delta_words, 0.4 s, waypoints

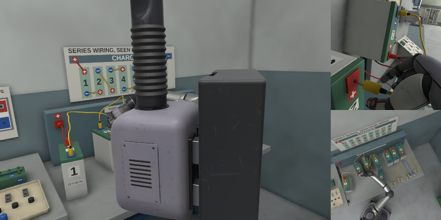R -245 289 1006, -54 71 44, -64 0 -77, 18, tips 13 18 105, 13 60 105, 6 37 62, -8 34 55. Base. Camera 503, -1 22 97, 100 4 0

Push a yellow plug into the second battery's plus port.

R up 10 tipnear 1 tipright 1 close 1t500500500i500500500m500500500r500500500 B500500500
